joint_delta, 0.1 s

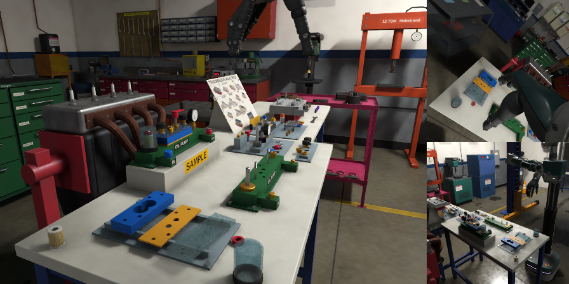R joints 109 27 -106 122 -117 79 -81, 477 20 395, -1 0 -100, 100 1 -1, 96, tips 15 -12 123, 21 106 124, 4 106 125, -13 107 122, -28 104 102. Torso joints 915. Base. Camera 388 530 392, 33 -90 -28, -94 -34 -1

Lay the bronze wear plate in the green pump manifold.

R503500502500504501498500t500500500i500500500m500500500r500500500l500500500 T484
